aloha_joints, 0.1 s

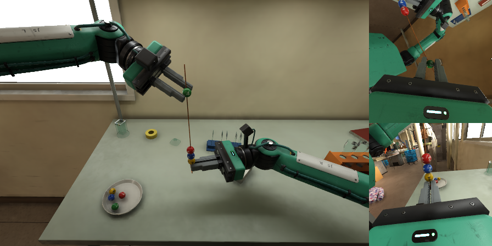R joints 62 50 -74 115 -25 39 -86, 472 -25 129, -18 98 -4, 98 18 4, 4. L joints 122 37 -107 97 -3 62 69, 499 6 337, -39 -82 -41, 65 -56 51, 19. Torso joints 511. Base. Head 1 35. Camera 143 1 500, 82 1 -57, 1 -100 0
[2.122, 0.646, -1.875, 1.698, -0.049, 1.081, 1.206, 0.17, 1.088, 0.877, -1.283, 2.001, -0.430, 0.680, -1.494, 0.04, 0.511, 0.000, 0.000, 0.000, 0.010, 0.605]

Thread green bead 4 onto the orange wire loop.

[2.088, 0.661, -1.913, 1.772, -0.074, 1.005, 1.145, 0.14, 1.086, 0.877, -1.283, 2.001, -0.430, 0.680, -1.495, 0.00, 0.512, 0.000, 0.000, 0.000, 0.012, 0.606]
